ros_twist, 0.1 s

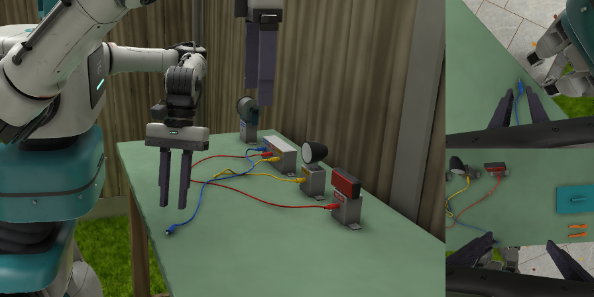R 437 -145 1181, 0 0 -100, 0 -100 0, 128. L 287 -9 907, -9 -22 -97, -93 37 0, 31. Base. Camera 287 -947 1350, 11 94 -32, 99 -11 1

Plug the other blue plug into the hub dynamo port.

right_twist: {linear: {x: 0.000, y: 0.000, z: 0.000}, angular: {x: 0.00, y: 0.00, z: 0.00}}
right_gripper: {position: 0.128}
left_twist: {linear: {x: -0.004, y: -0.008, z: -0.004}, angular: {x: 0.04, y: 0.00, z: -0.05}}
left_gripper: {position: 0.031}
cmd_vel: {linear: {x: 0.000, y: 0.000}, angular: {z: 0.00}}
